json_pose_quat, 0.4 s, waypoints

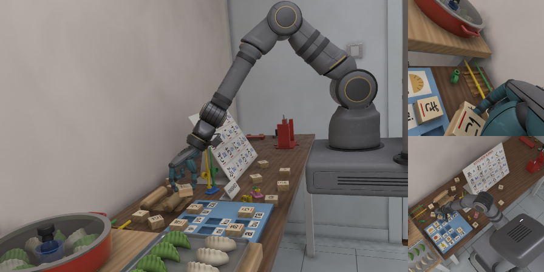R 499 209 111, -3 4 -100, 87 48 0, 22, tips 13 15 105, 13 61 105, 5 38 53. Base. Camera 95 986 404, 38 -91 -18, -92 -37 -10
{"arm": {"position": [0.499, 0.209, 0.111], "rotation": [0.023, -0.508, -0.861, -0.012], "gripper": 0.022, "thumb": [0.013, 0.015, 0.105], "index": [0.013, 0.061, 0.105], "middle": [0.005, 0.038, 0.053]}, "base": [0.000, 0.000, 0.000]}

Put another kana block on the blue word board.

{"arm": {"position": [0.442, 0.251, 0.097], "rotation": [0.025, -0.291, -0.956, -0.007], "gripper": 0.007, "thumb": [0.014, 0.029, 0.103], "index": [0.015, 0.047, 0.102], "middle": [0.006, 0.038, 0.053]}}
